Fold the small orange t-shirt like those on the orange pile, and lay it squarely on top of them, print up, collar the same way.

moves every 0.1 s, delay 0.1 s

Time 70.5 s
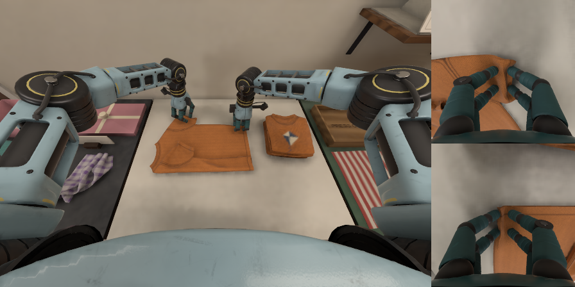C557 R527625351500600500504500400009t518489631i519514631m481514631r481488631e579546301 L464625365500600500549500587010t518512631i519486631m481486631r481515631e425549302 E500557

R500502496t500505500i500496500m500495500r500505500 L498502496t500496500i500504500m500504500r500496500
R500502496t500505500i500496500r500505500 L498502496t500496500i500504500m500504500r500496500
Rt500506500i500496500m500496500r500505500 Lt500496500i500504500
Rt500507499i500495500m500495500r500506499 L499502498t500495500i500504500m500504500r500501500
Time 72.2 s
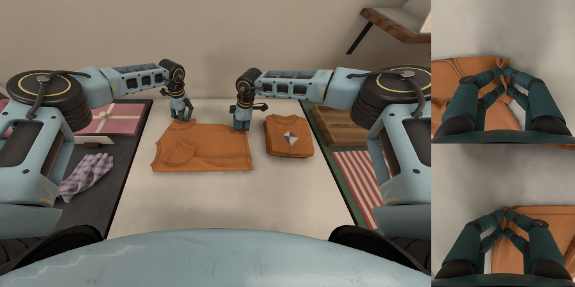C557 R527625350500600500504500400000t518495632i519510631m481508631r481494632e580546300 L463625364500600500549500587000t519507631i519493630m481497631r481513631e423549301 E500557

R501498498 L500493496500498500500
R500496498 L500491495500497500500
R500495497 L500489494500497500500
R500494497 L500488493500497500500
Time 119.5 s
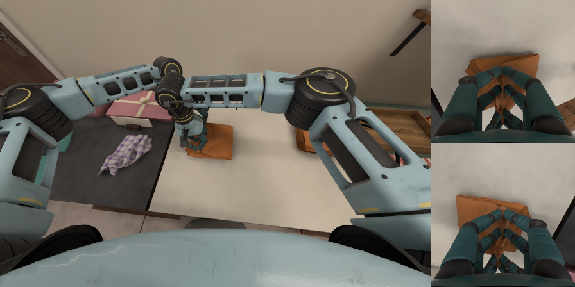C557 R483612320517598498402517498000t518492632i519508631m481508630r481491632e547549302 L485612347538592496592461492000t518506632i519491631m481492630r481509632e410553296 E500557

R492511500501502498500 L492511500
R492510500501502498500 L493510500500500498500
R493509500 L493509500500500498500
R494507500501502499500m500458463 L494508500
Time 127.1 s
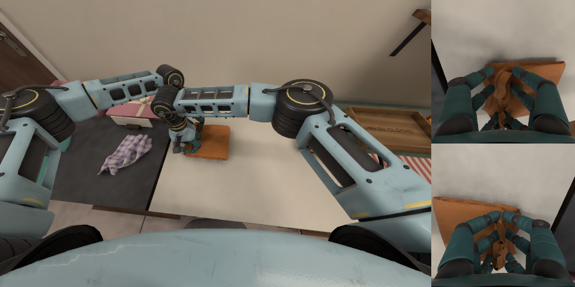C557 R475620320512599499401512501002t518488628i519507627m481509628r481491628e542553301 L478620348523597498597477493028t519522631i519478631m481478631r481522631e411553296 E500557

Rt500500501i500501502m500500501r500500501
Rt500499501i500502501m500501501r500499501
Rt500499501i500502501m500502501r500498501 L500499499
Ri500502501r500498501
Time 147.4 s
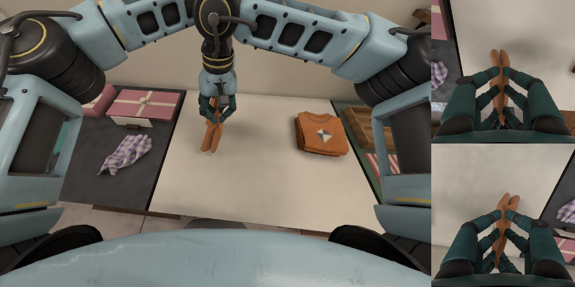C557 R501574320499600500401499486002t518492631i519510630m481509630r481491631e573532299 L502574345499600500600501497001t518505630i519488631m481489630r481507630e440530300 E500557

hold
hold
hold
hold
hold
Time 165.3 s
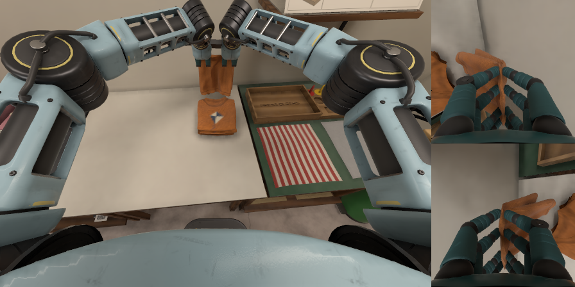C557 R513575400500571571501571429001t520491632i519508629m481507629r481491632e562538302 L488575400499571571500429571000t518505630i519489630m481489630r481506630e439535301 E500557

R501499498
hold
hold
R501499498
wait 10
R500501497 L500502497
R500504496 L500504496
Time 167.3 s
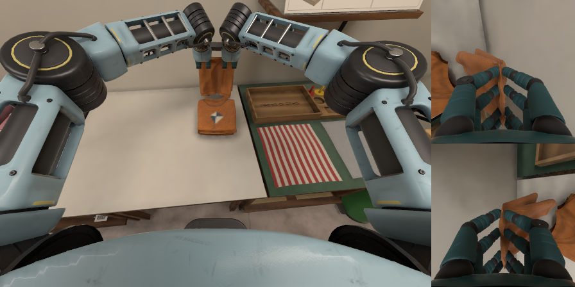C557 R513577399500571571501571429001t520491632i519508629m481507629r481491632e564538302 L488577399499571571500429571000t518505630i519489630m481489630r481506630e438535301 E500557

R500509490 L499509490
R500509489 L500509490e496498499
R501508488 L500508488
R501507486 L500507486
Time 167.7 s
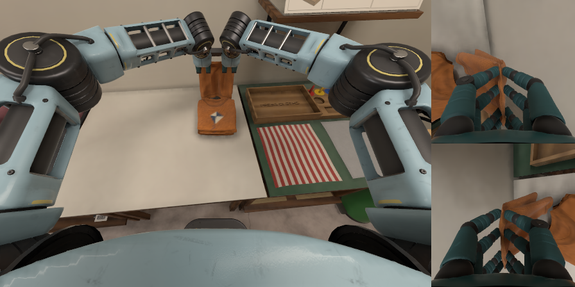C557 R513580396500571571501571429001t520491632i519508629m481507629r481491632e567539302 L488580396500570571500429570000t518505630i519489630m481489630r481506630e435534301 E500557

R501507484 L500507484
R501506483501500500500 L499506482501500499500
R500506482 L499506481
R500506481e510496497 L499506480
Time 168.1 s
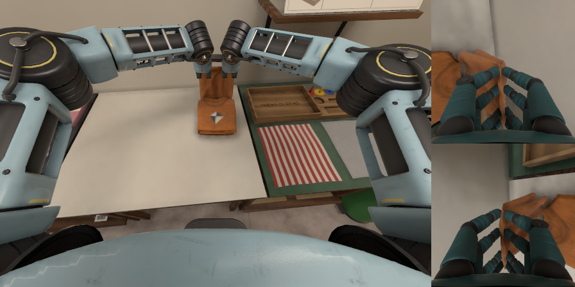C557 R514583391500570571500571430001t520491632i519508629m481507629r481491632e571538301 L488583391500570571500429570000t518505630i519489630m481489630r481506630e431533300 E500557

R500506480501500500500 L500506480501499500500
R501507479 L500507480
R501507479501500500500 L500507480
R501508480 L499508480501500500500
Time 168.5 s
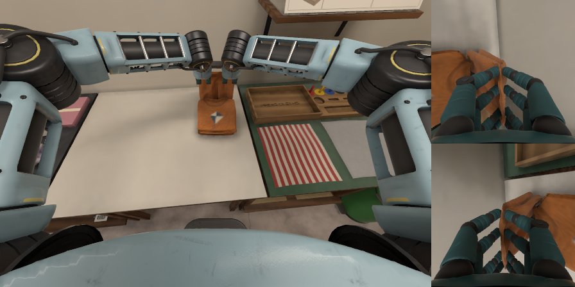C557 R513585385500569572500572431001t520491632i519508629m481507629r481491632e575537300 L488585385499569572499428569000t518505630i519489630m481489630r481506630e428532300 E500557

R500509480501500500500 L500509480
R500510480 L500510480501500500500
R500510480501500500500 L500511480501500500500
R500511480 L500511480
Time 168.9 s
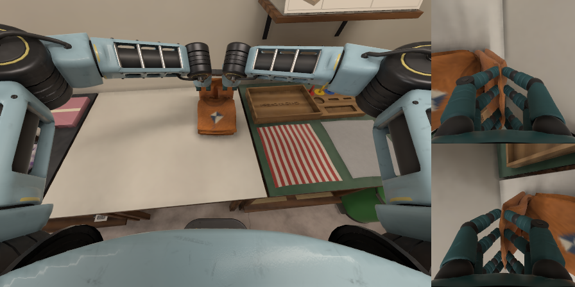C557 R514588379500569573500573431001t520491632i519508629m481507629r481491632e578537299 L488588379500568573499427568000t518505630i519489630m481489630r481506630e425532299 E500557

R501511481501500500500 L500511480501500500500
R501511481501500500500 L499511480501500500500
R500511481502500500500 L500511480
R500511480 L500511480501500500500
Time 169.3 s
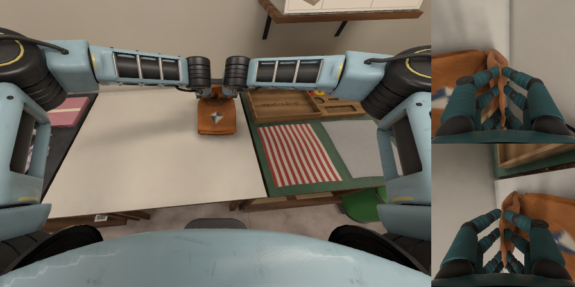C557 R514592373500568574500574432001t520491632i519508629m481507629r481491632e581538299 L488592373500567574499426567000t518505630i519489630m481489630r481506630e423533299 E500557

R501511480 L500511481502500500500e499500500
R501510481501500500500 L500511481
R500510481502500500500 L500510481502500500500
R500511482 L499511481
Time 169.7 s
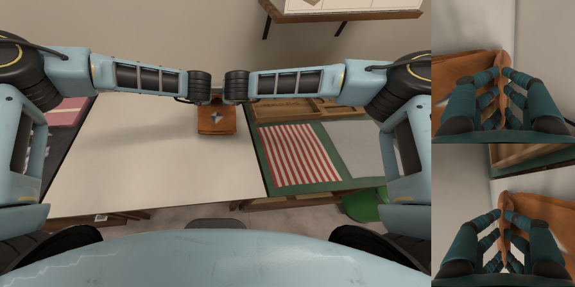C557 R514596367500566575500575434001t520491632i519508629m481507629r481491632e583540298 L489596367500566575500425566000t518505630i519489630m481489630r481506630e422533298 E500557

R500511482502500500500 L499510482502500500500
R500511483 L500511483
R501510483502500500500 L500510483
R501509483 L500509483501500500500
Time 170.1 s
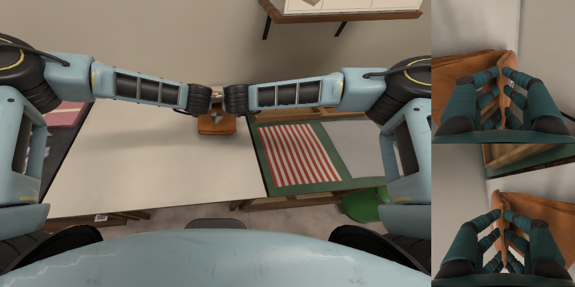C557 R514599362500565576500576435001t520491632i519508629m481507629r481491632e584542298 L489599362500565576499424565000t518505630i519489630m481489630r481506630e421534299 E500557

R500509483e500500500 L500509484
R500508484e500501500 L500508484
R500507485e500501500 L499508485
R500506486 L499507485
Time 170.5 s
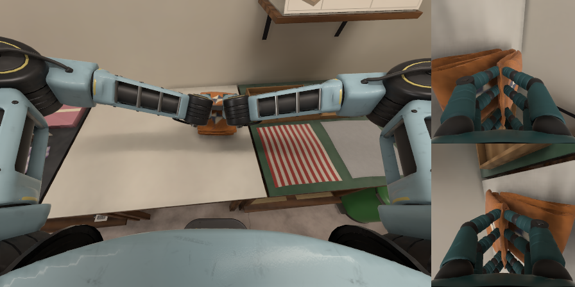C557 R514602357500564577500577436001t520491632i519508629m481507629r481491632e584542298 L489602357500564577500423564000t518505630i519489630m481489630r481506630e421535299 E500557

R501506487 L499506486
R500506487 L500505487
R500505488 L500505488
R500504489 L500504489
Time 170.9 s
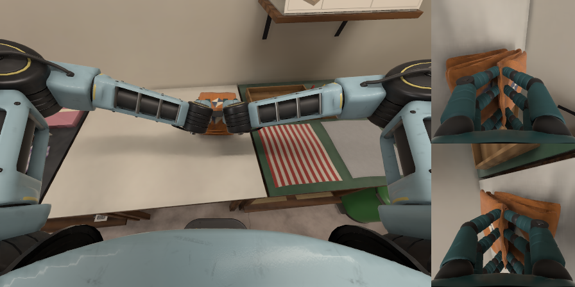C557 R514604353500564577500577436001t520491632i519508629m481507629r481491632e585543298 L489604353500564577500423564000t518505630i519489630m481489630r481506630e420536299 E500557

R500504490 L500504490e503499501
R501503491 L500503491
hold
hold
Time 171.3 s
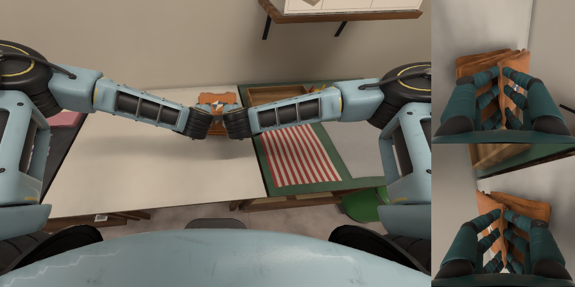C557 R514606350500564577500577436001t520491632i519508629m481507629r481491632e585544298 L489606350500564577500423564000t518505630i519489630m481489630r481506630e421536299 E500557

R500500498
hold
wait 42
R500500498 L499500497
R499500496 L498501496501500500500
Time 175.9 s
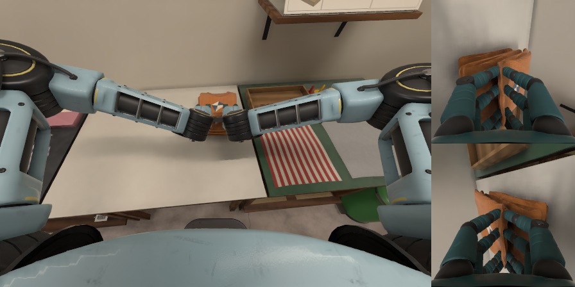C557 R514606349500564577500577436001t520491632i519508629m481507629r481491632e585544298 L489606349500564577500424564000t518505630i519489630m481489630r481506630e421536299 E500557

R499501494 L498501494
R499501493501500500500 L498501493
R499502492 L498502492501499500500
R498502491 L498502491
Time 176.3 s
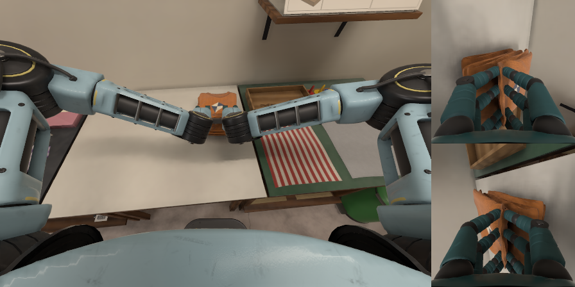C557 R513607347500564577500577436001t520491632i519508629m481507629r481490632e584544298 L488607347500564577500423564000t518505630i519489630m481489630r481506630e421537299 E500557

R498503491501500500500 L498503491501500500500
R499503491 L498503490502500500500
R499503491502500500500 L498503490
R499503490 L498502490
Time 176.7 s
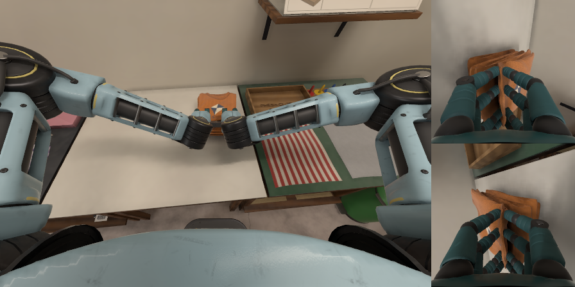C557 R513608345499563578500578437001t520491632i519508629m481507629r481490632e584545299 L488608345500563578499422563000t518505630i519489630m481489630r481506630e420537299 E500557

R499503490 L499502491501500500500
R500502492501500500500 L499502492
R500501493 L499502493501500500500
R500501494 L500502494
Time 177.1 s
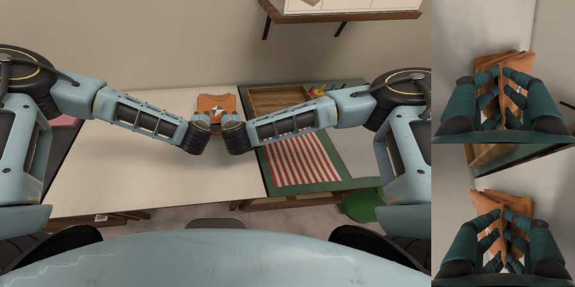C557 R513609342499562579500579438001t520491632i519508629m481507629r481490632e584546299 L487609342500562579499421562000t518505630i519489630m481489630r481506630e420538299 E500557

hold
hold
hold
hold
hold
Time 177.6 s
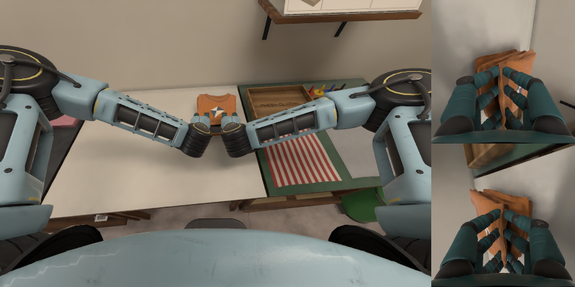C557 R512609342499562579500579438001t520491632i519508629m481507629r481490632e583546299 L487609342500562579500421562000t518505630i519489630m481489630r481506630e421538300 E500557

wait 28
R500498498t499533477i500460467m500461468r500544461 L499498498t501470478i500542465m500541466r500461465
R500496498t499522486i500471481m500473482r500533476 L499496498t501481487i500532479m500530480r500472479
R501494498t499501496i500496497m500498497r500507494 L499494498t501503498i500507496m500506496r500498496
R501493498t499487499i500514502m500515502r500487499 L500493498t501517501i500489501m500489501r500516501
R501492498t499485500i500518502m500518502r500485499 L500492498t501519501i500486501m500486501r500518501
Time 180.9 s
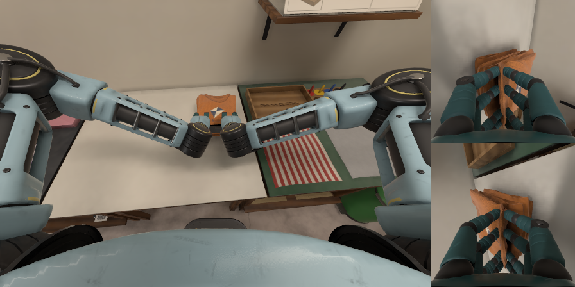C557 R513608341499562578500578438004t519488630i519509629m481508629r481489631e584546299 L487608341500562579499421562003t518509630i519489630m481489630r481509630e420538299 E500557

R500493498t499485501i500519502m500519503r500484500 L500493498t500517501i500484501m500484502r500518502
Rt500494500i500509500m500509501r500492500 L500495499t500507500i500492501m500492501r500509501
Rt500499500i500502500m500502500r500498500 L500497499t500501500i500498500m500498500r500502500
Rt500502500 Lt500498500
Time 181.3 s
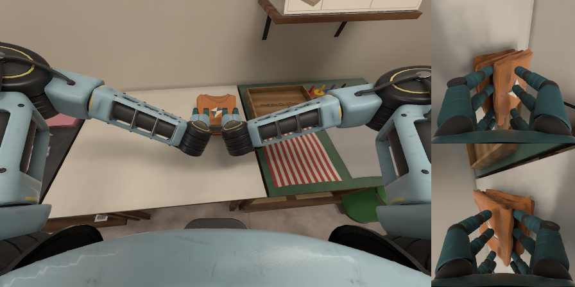C557 R513606341499562579500579438036t519474631i519526631m481526631r481475631e584545299 L487606341500562579499421562035t519527631i519475631m481475631r481526631e420537299 E500557

R500499499i500498500r500501500 Lt500498500
Rm500499500 Lr500499500
R500499499 Lt500499500
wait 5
R499500500
hold
hold
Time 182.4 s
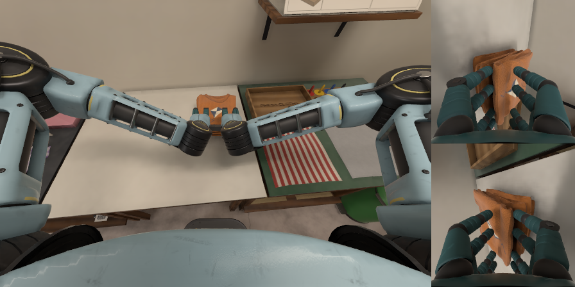C557 R513606341499562579500579438032t518476631i519524631m481524631r481475631e584545299 L487606341500562579499421562032t519524631i519475631m481476631r481524631e420537299 E500557

hold
R500500496 L501500496
R501500493 L501500493
R501501490 L501501490499500500500
R500501487499500500500e500498500 L500501488
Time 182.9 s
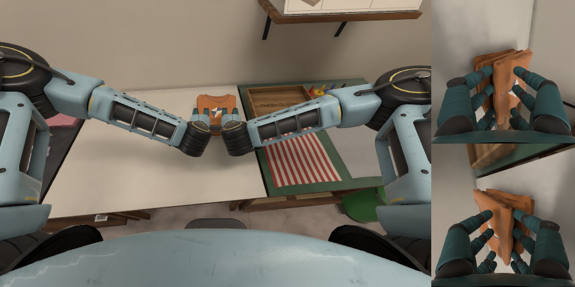C557 R513606340499562579500579438032t518476631i519524631m481524631r481475631e584545299 L488606340500562579499421562032t519524631i519475631m481476631r481524631e420537299 E500557

R500500486498500500500e499497500 L500501486498500501500e502497500
R500500484497500499500 L499500485498500501500e502496500
R500499483497500499500 L500499483497500500500
R500498483496500500500 L500498483496500500500
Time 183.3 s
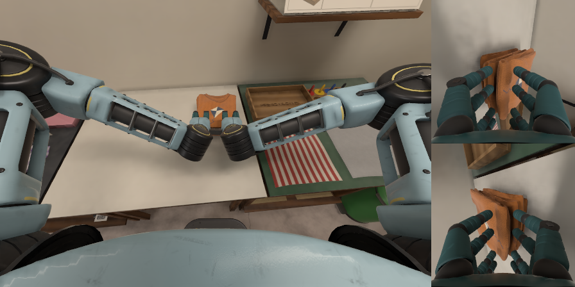C557 R513606336500564577500577436032t518476631i519524631m481524631r481475631e584544299 L488606336499563577500423563032t519524631i519475631m481476631r481524631e420536299 E500557

R500497483496500500500 L500497483495500500500
R500496484495500500500 L500496483495500500500
R500495485495500500500 L500495484495500500500
R500495486494500500500 L500494486495500500500
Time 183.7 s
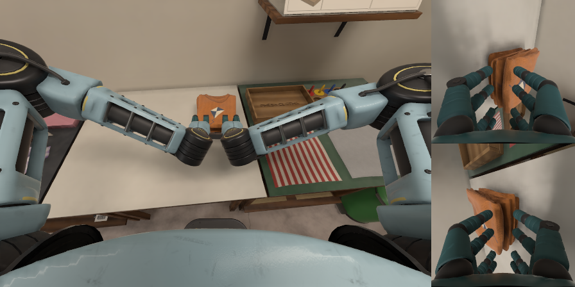C557 R513606330499567574500574433032t518476631i519524631m481524631r481475631e584544298 L488606330500567574500426567032t519524631i519475631m481476631r481524631e420535299 E500557

R500495488495500500500 L500494488495500500500
R500495490496500500500 L500495490495500500500
R500496493497500500500
L500498496
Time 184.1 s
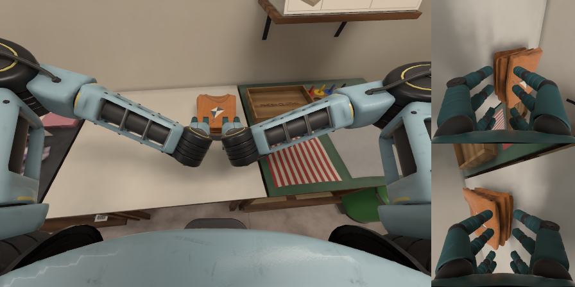C557 R513604327499571570501570429032t518476631i519524631m481524631r481475631e585543298 L488604327500571570500430571032t519524631i519475631m481476631r481524631e418534298 E500557

hold
hold
hold
R501498498499500500500t500488500i500513500m500512500r500488500 L500498498499500500500t500512500i500488500m500488500r500512500
R501496496498500500500t500476500i500525500m500524500r500476500 L500496496498500500500t500524500i500476500m500476500r500524500
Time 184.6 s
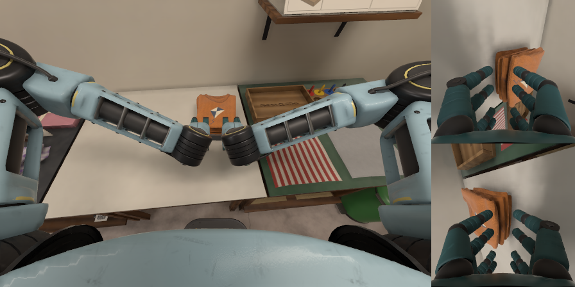C557 R513604326499572569500569428036t518473631i519526631m481526631r481474631e585543298 L488604326500572569500431572036t519526631i519474631m481474631r481526631e418534298 E500557

R502493494496500500500t500466500i500535500m500534500r500466500 L499493494496500500500t500534500i500466500m500466500r500534500
R503492493495500500500t500471500i500532500m500532500r500468500 L498492493495500500500t500528501i500468500m500468500r500532500
R503491492494500500500m500522499 L498491492494500500500t500518499i500478499m500478499r500522499
R504490492493500500500t500491499 L497490491494500500500t500509499
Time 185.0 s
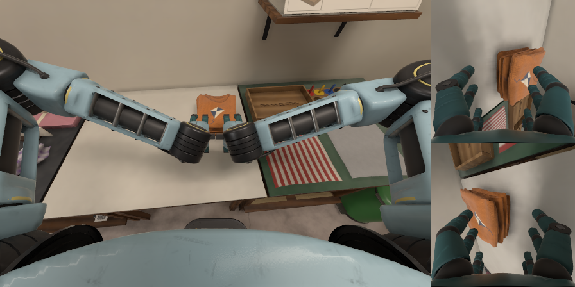C557 R513602324499576566500566424109t518437631i519562632m481562632r481438632e587541297 L487602324500576566500434576108t519562632i519438632m481438632r481562632e417533297 E500557

R505489492493500499500 L496489491493500500500
R506488492492500499500 L495488491492500500500e491492493
R507487491492500499500 L495487491491500500500e490491492
R507486491491500500500 L494486491491499500500
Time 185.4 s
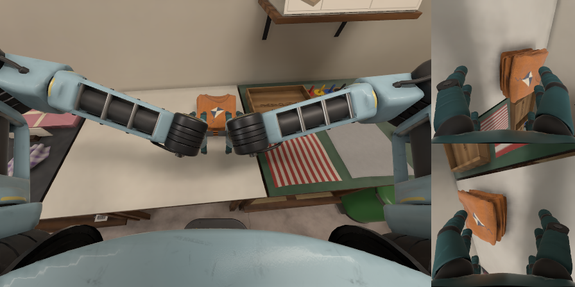C557 R515598322500581559501559419112t518434631i519566631m481566631r481434631e590539295 L486598321500581559500441581112t519566631i519434631m481434631r481566631e413530295 E500557

R508486491491500500500 L494486491491500500500
R508486490491500500500 L492486491491500500500
R508485490491500500500e511491492 L491486492490500500500
R509485490490500500500 L490485492490500500500
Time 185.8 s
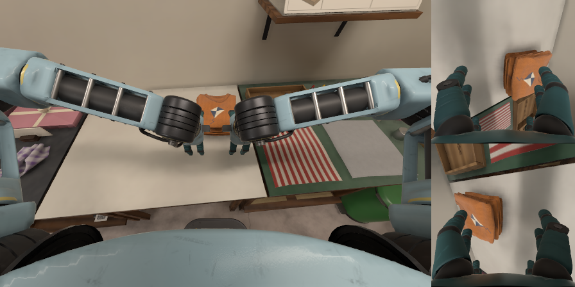C557 R518594319499586550501550414112t518434631i519566631m481566631r481434631e594537293 L483594318500587550500450587112t519566631i519434631m481434631r481566631e409528292 E500557

R510485491490500500500 L490485492490500500500
R512486491490500500500 L489485492491500500500
R513486492491500500500 L488485492491500500500
R513485493491500500500 L487485492491500500500
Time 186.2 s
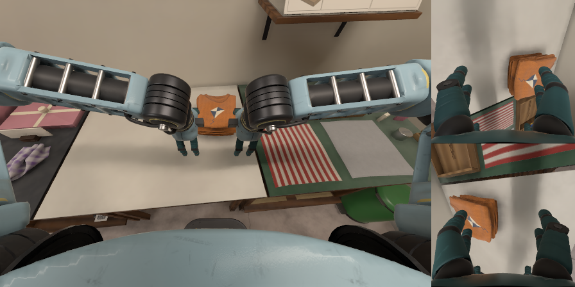C557 R522589316499591541501541409112t518434631i519566631m481566631r481434631e598535290 L480589316500591541500459591112t519566631i519434631m481434631r481566631e404528289 E500557

R513485493491501499500 L487486493491500500500
R514486493491501499500 L486486493491500500500
R514487494491500499500 L486487493491499500500
R514488495492500500500 L486487494492499500500
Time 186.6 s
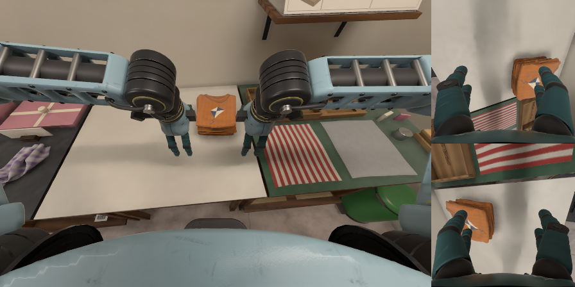C557 R526585314500595531501531405112t518434631i519566631m481566631r481434631e602535286 L475585314500595531499469595112t519566631i519434631m481434631r481566631e400528285 E500557

R514488495492500500500 L487488494492500500500
R513489495493500500500 L488489494493500500500
R512490495493500500500 L488490494493500500500
R511491496494500500500 L489491495494500501500
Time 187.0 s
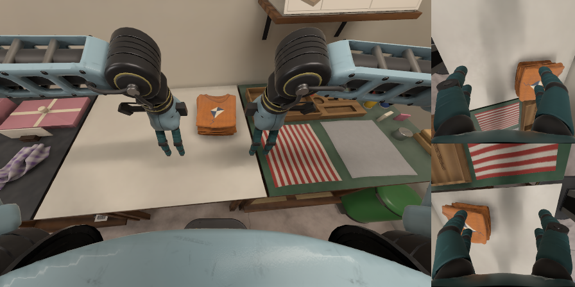C557 R530581312499597523501523403112t518434631i519566631m481566631r481434631e605535284 L471581312500597523499477597112t519566631i519434631m481434631r481566631e396528282 E500557

R510492497495500499500 L490492496495500501500
R508493497496500499500 L492493497496500501500
R506495498 L494495498497500500500
hold
